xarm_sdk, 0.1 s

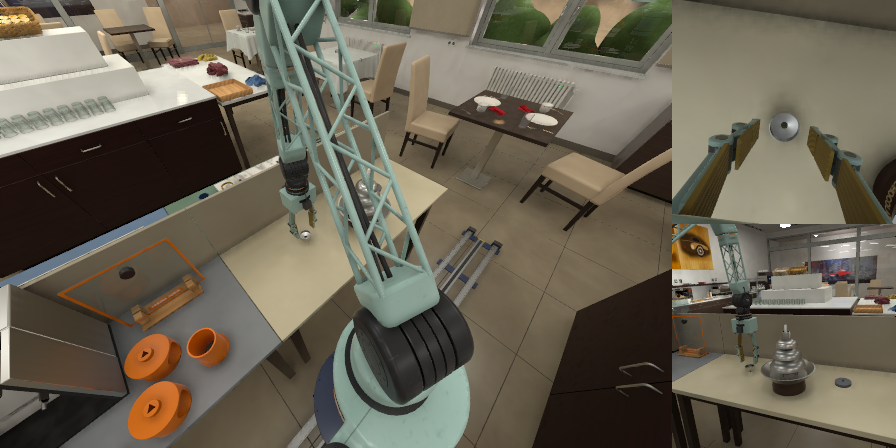R 619 -194 839, 0 0 -100, 0 -100 0, 80. Camera 36 157 1634, 48 -45 -75, -69 -73 0
arm.set_servo_cartesian([619.4, -194.1, 838.7, -180.0, 0.0, 0.1])
arm.set_gripper_position(388)

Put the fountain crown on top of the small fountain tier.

arm.set_servo_cartesian([619.8, -194.3, 814.9, -180.0, 0.0, 0.1])
